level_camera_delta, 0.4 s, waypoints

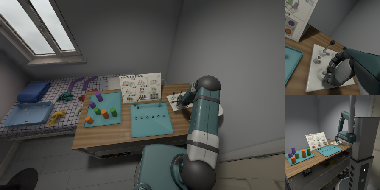R 360 880 569, 0 100 0, 32 0 95, 34, tips 15 22 124, 24 71 125, 7 71 125. Base. Camera 959, 0 79 61, 100 0 0

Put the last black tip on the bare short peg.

R558366483502494485498t500501500i500499500m500500500 B500500500
